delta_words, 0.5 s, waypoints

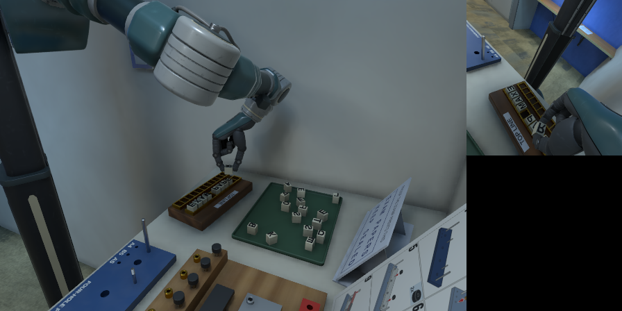R -19 336 675, -1 99 -16, -99 1 11, 7, tips 15 31 124, 16 61 126, 6 45 63, -10 42 56, -22 41 51. Base. Camera 439, -1 41 91, 100 2 0

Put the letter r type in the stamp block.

R right 8 down 28 away 50 tipaway 1 cw 29 close 7t501513496i502487496m500500500r500502499l501499501 B500500500
